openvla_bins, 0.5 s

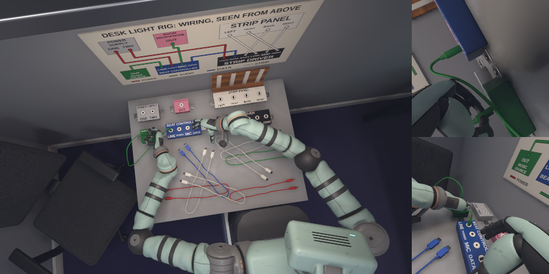R -12 -12 1047, -24 49 84, -80 -59 11, 81, tips 13 -10 103, 18 89 104, 3 90 105. L -264 -16 1122, -86 -29 42, -37 92 -12, 0, tips 15 -29 91, 15 -46 92, 5 -38 52. Base. Camera 1150, -2 -17 -99

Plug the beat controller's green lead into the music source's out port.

128 128 128 128 128 128 255 128 128 128 128 128 128 128 128 128 128 129 132 128 128 128 2 128 128 128 128 128 128 128 128 128 128 128 128
